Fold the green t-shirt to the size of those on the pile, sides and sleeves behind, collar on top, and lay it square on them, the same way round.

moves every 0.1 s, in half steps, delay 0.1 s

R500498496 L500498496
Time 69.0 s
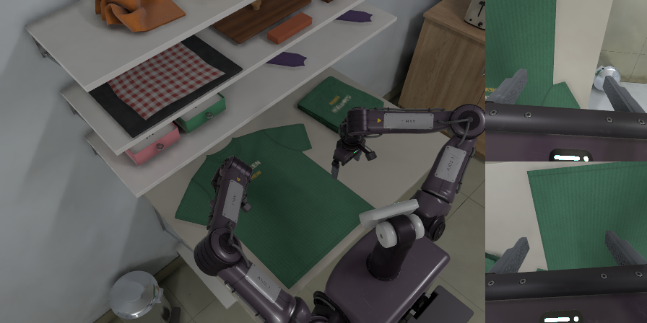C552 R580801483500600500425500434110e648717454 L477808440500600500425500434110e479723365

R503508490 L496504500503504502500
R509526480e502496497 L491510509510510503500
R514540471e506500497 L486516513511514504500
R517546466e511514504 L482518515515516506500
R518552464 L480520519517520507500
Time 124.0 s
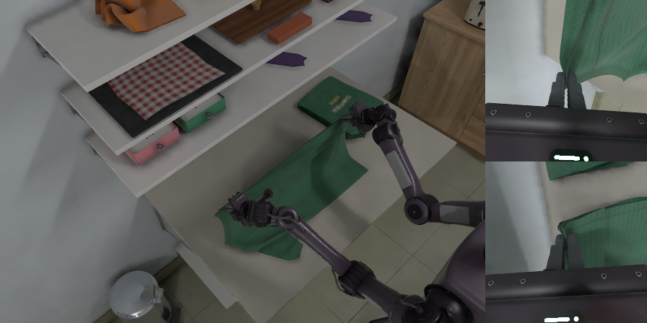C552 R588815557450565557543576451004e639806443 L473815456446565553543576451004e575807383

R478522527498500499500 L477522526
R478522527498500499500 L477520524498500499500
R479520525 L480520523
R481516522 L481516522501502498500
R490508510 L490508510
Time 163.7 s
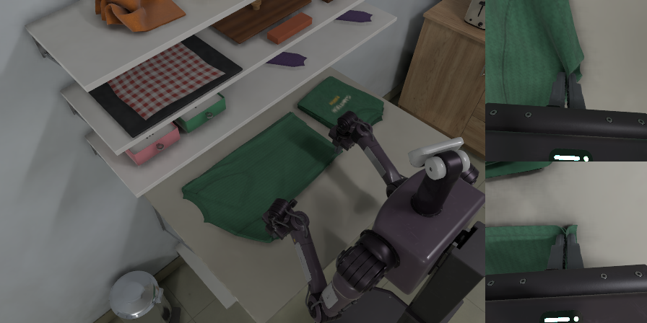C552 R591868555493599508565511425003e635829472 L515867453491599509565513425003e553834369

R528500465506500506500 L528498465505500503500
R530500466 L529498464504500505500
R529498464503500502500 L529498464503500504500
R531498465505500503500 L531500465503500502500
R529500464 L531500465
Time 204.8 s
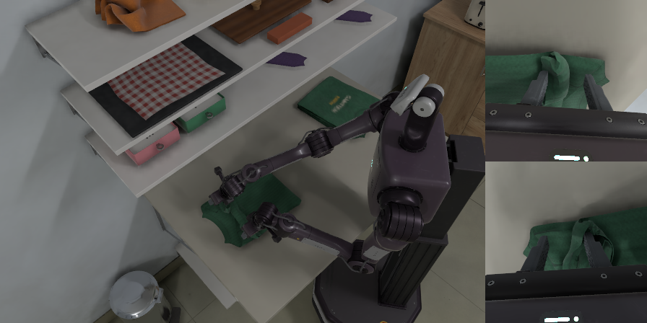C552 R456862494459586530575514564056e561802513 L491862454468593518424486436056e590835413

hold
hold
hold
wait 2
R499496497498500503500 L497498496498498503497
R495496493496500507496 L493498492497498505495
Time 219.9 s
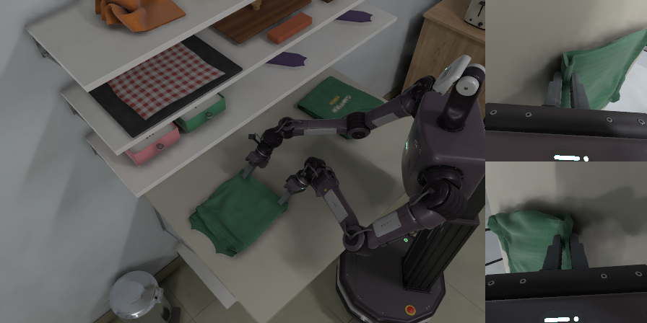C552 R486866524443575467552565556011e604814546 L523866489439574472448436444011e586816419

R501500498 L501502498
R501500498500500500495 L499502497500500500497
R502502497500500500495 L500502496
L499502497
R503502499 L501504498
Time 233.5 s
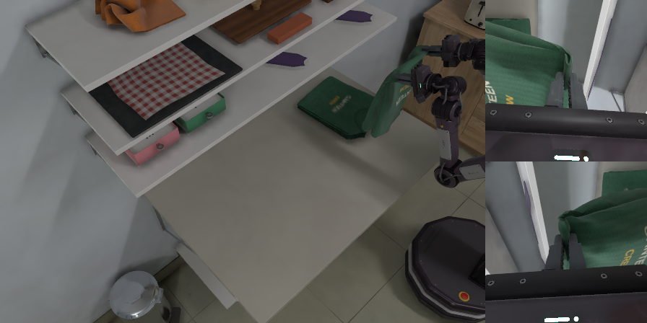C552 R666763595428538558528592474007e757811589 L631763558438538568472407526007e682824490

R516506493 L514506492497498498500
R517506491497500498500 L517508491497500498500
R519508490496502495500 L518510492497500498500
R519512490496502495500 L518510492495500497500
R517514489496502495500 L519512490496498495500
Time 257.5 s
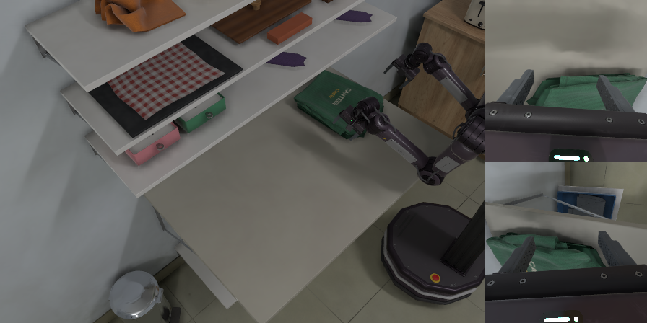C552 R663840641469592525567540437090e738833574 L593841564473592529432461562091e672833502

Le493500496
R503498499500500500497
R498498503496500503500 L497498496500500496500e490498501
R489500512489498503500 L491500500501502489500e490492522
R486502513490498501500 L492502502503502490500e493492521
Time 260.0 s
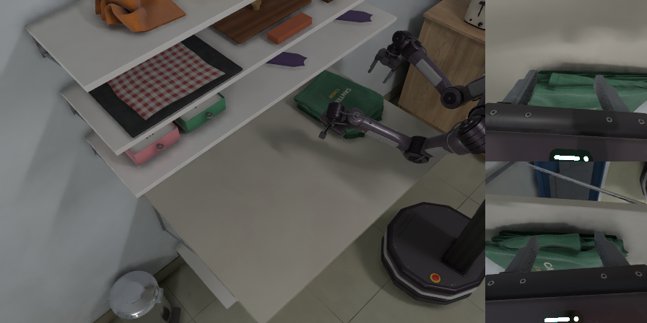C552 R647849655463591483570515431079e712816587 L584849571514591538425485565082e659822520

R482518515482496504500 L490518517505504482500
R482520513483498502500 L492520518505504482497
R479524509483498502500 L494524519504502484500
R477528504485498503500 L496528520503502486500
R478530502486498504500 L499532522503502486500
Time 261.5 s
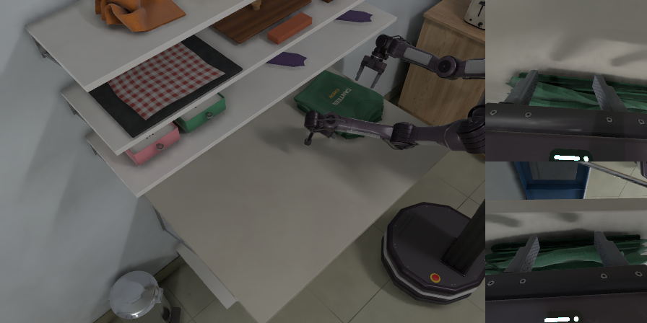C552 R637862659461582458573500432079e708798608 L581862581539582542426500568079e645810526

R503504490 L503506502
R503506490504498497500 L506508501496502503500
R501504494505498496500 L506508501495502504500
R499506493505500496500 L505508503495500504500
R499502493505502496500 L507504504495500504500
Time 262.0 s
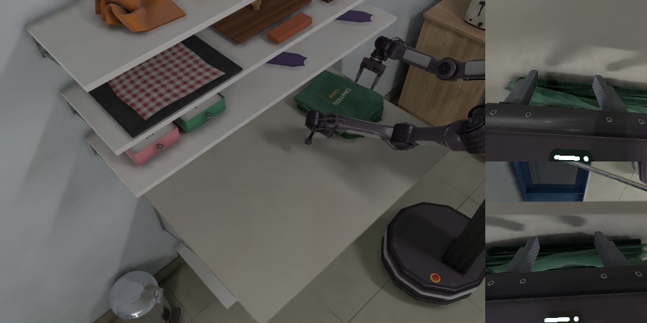C552 R636864658464585461574500432079e708799606 L581865582536585539427500568079e645810526

R499498490505500496500 L508502502495500504500
R499496490506500497500 L509498505495500504500
R499496490506500494500 L509496505494500506500
R499494490506500494500 L509494505494500506500
R499492490505500496500 L509496505495500504500
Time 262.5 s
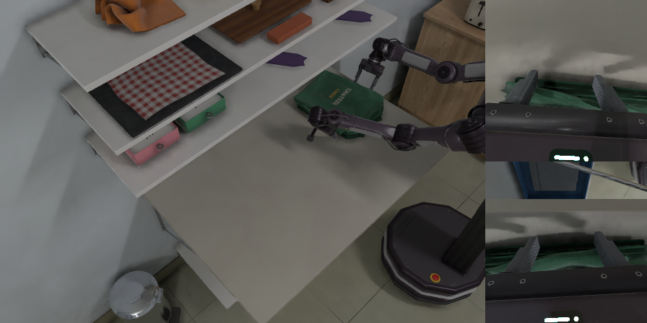C552 R635864656468588465574500432079e707801603 L583865584532588534427500568079e647812526

R499494490504500497500 L509496505497500505500
R498492492505500496500 L507494504497500505500
R499492490505500496500 L507492504496500503500
R499492490504500497500 L507490504496500503500
R498492492504500497500 L506490501496500503500
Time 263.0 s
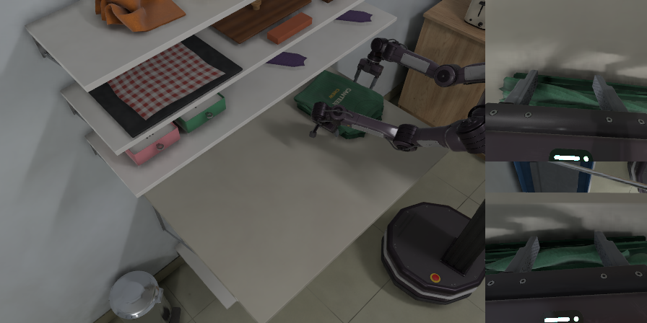C552 R633863654471590469574500432079e706802600 L584863586529590531427500568079e649813526

R498490492504500497500 L508490502498500503500
R499492493504500497500 L508492502498500503500
R499492493504500497500 L508492502496500503500
R499490493504500497500 L505490503496500503500
R498492492502500497500 L505490503496500503500
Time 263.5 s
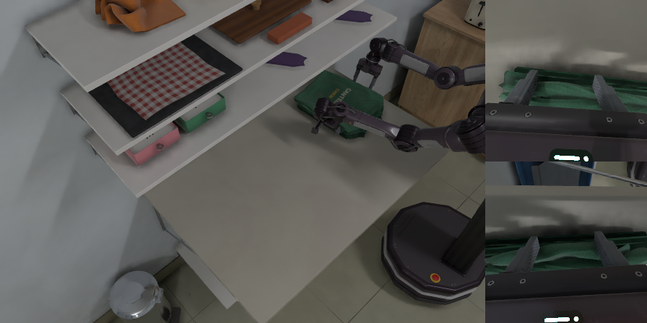C552 R632861653473592472573501432079e706803599 L586862587527592529427500568079e650814526

R498492492502500497500 L505490503495500504500
R498490492505500496500 L507492504
R499492490505500496500 L508492502498500503500
R499490493504500497500 L508490502497500505500
R499490493504500497500 L507490504495500504500
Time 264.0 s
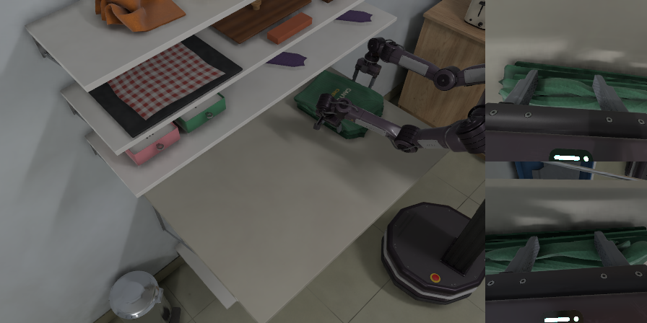C552 R631859652477594475574500432079e705803598 L587860588524594525427500568079e651814525

R498492492504500497500 L507492504496500503500
R496494491504500497500 L507494504496500503500
R496496491505500496500 L507496504496500503500
R496498491 L509498505498500503500
R496496491504500497500 L509498505498500503500
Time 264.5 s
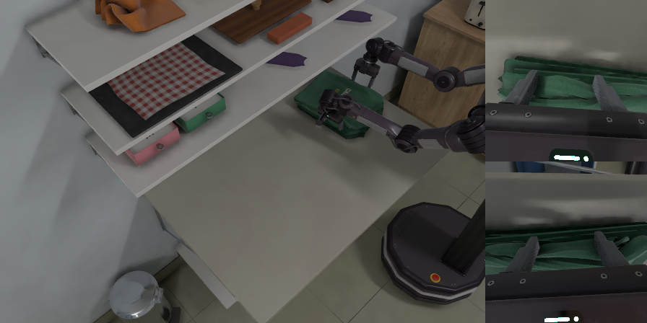C552 R629858650480596478574500432079e705804597 L588858590521595522427500568079e651814525

R497496489 L510498506496500503500
R497498489501500498500 L508498507
R496498491502500497500 L508498507499500502500
R496498491 L510498506498500503500
R496498491 L510498506
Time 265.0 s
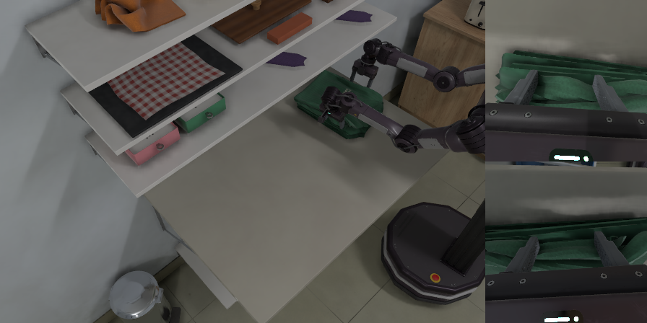C552 R627858648482596480574500432079e704803596 L590858592519596520427500568079e651814525

R498498492502500501500 L507496504
hold
hold
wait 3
R505498496
hold
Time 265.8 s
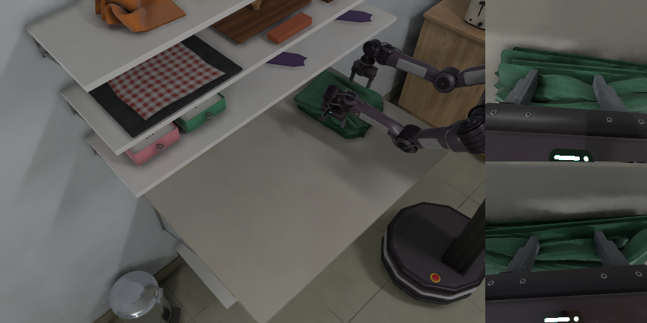C552 R626858647482597481574500432079e704803596 L591858593518597519427500568079e652815526

hold
R510496506 L496498491
R517496514 L488498484
R522496519 L484498480
R523496520 L484496480
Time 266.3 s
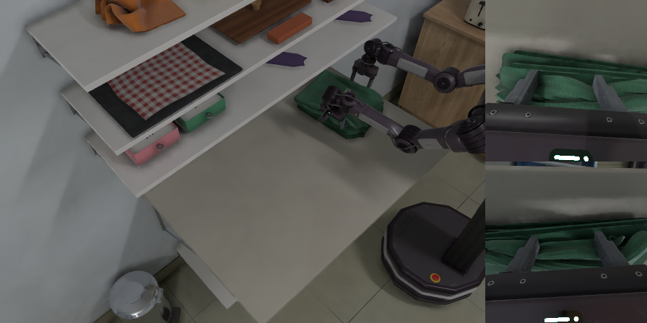C552 R628858649482597481574501432079e704804596 L590858591518596519427500568079e651815525

R524496518 L484496480
R524492515502500501500 L486494481
R522484514505500503500 L488492480501500503500
R522476514507500504500 L488486480503500506500
R522468510508500507500 L489480478505500507500
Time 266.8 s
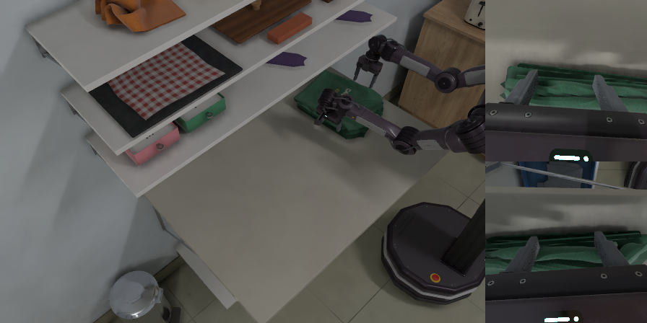C552 R634856654481597483574502432079e707806597 L585857586517597519427499568079e649815523

R523464508508500507500 L488472480505500507500
R520464504508502507500 L493468480505498507500
R517466503508502507500 L496466482505498507500
R517468498507500504500 L502468488505500507500
R519468495507500504500 L506470490505500507500
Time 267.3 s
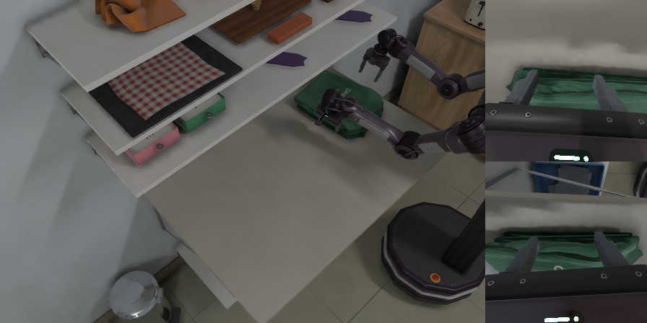C552 R639847657475596490572512432079e711812594 L582850581510596524427491567079e651818520

R521470491506500506500 L508468490505500507500
R521472487506500506500 L510468490505500507500
R522472485507500504500 L511470488505500507500
R523474483507500504500 L510472487505500507500
R524474481504500505500 L510472487505500507500e501508489
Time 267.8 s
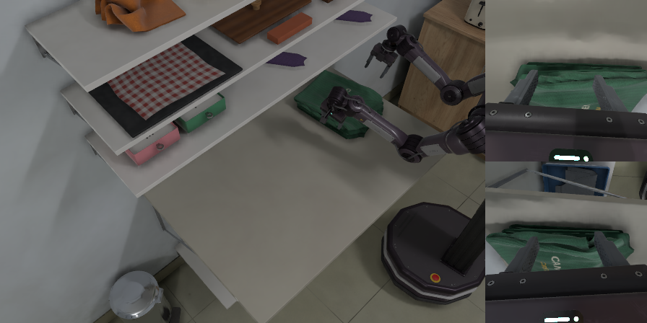C552 R645838654470595498572521433079e715818588 L584841578502596530428481567079e656822518

R524476481504500505500 L511472488505500507500
R523478479505500503500e518514492 L511474488503500506500
R523478479505500503500 L510474490503500506500
R523480479504500505500 L511476488503500506500
R522482478504500505500 L511478488504500505500
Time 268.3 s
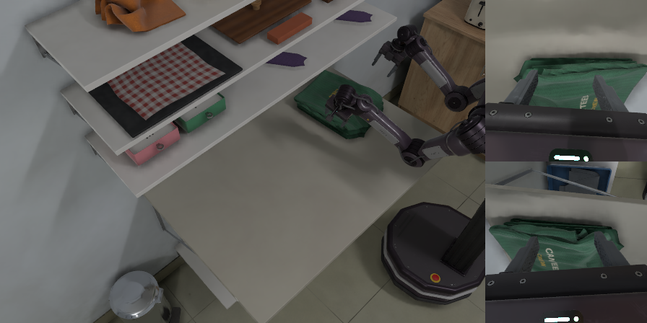C552 R651832649466594503570527434079e720823584 L587833575495594533429473566079e658824514

R519484478503500502500 L510478490504500505500
R517488482503500502500 L509482491503500504500
R511492488 L507488495501500503500
hold
hold
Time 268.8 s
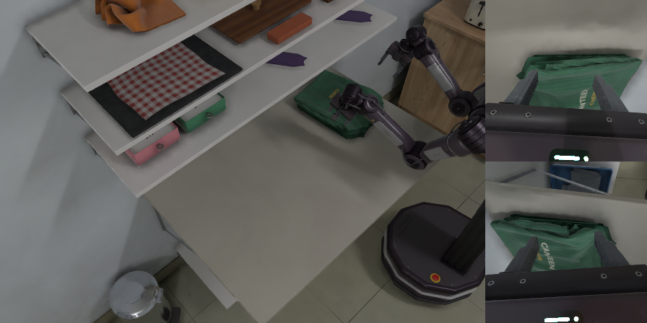C552 R655829644464593505570531435079e722825581 L589829573492593536430469565079e659825513

hold
hold
hold
B496500500
B485500500
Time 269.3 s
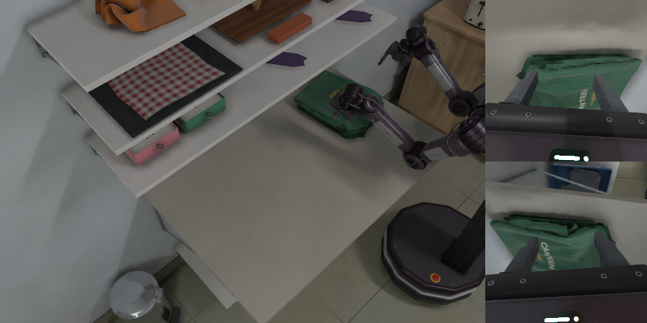C552 R655829644464593505570531435079e722825581 L589829573492593536430469565079e659825513

B471500500
B458500500
B449500500
B444500500
B446500500
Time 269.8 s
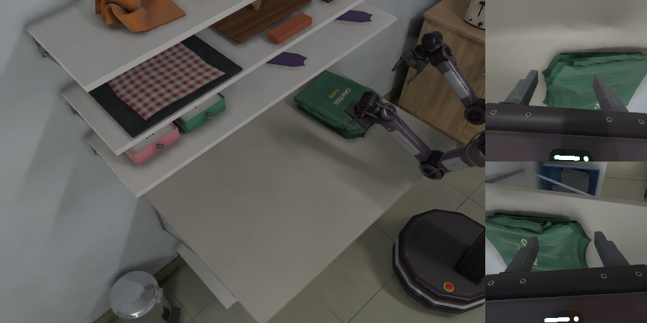C552 R671828630464593505570531435079e736826569 L605829559492593536430469565079e672826501

B452500500
B463500500
B476500500
hold
hold
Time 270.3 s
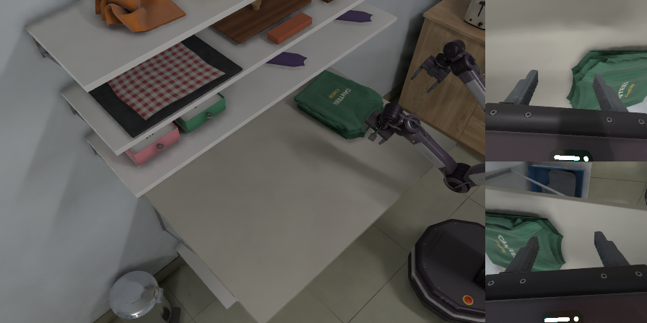C552 R686828616464593505570531435079e753825553 L620829544492593536430469565079e689825485

hold
hold
hold
L507494492
hold
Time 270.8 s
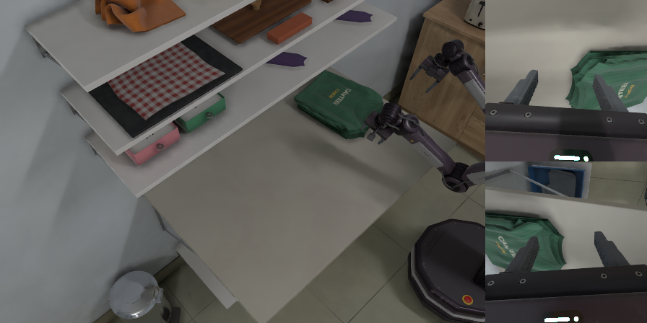C552 R685829616464593505570531435079e753825553 L619829545492593536430469565079e689825485

hold
hold
hold
hold
hold
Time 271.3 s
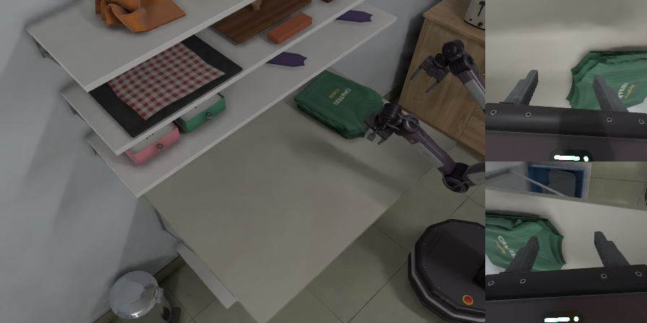C552 R685829616464593505570531435079e753825553 L619829545492593536430469565079e689825485

hold
hold
hold
hold
hold
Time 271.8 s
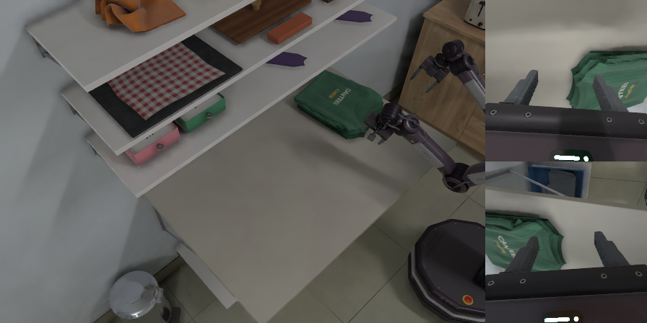C552 R685829616464593505570531435079e753825553 L619829545492593536430469565079e689825485

hold
hold
hold
hold
hold
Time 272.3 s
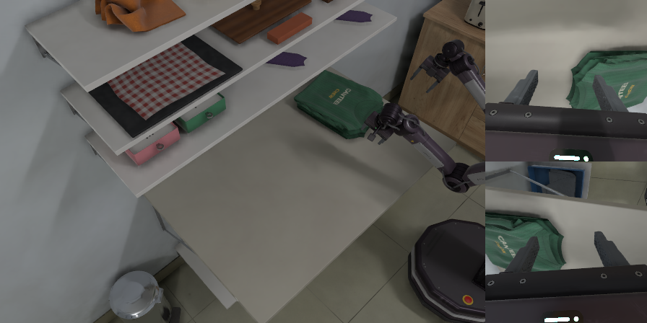C552 R685829616464593505570531435079e753825553 L619829545492593536430469565079e689825485

done
